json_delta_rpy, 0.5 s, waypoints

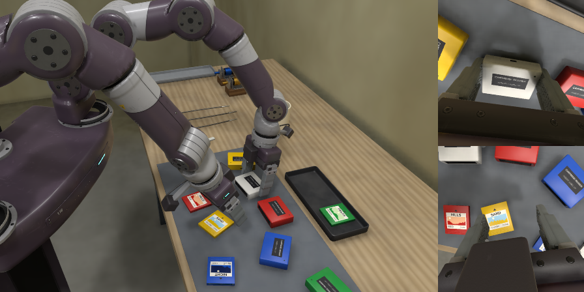R 440 57 82, 27 32 -91, 77 -64 0, 74. L 485 231 19, -12 -9 -99, 63 -78 0, 78. Base. Camera 533 -514 651, -16 80 -57, 98 19 0

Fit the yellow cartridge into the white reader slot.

{"right": {"position": {"x": -52.3, "y": -19.3, "z": -16.9}, "rotation": {"roll": -2.3, "pitch": 2.1, "yaw": 4.9}}, "left": {"position": {"x": 0.1, "y": -0.1, "z": 0.0}, "grip": 0.72}, "base": {"forward": 0.1, "left": -0.1, "turn_left": 0.0}}
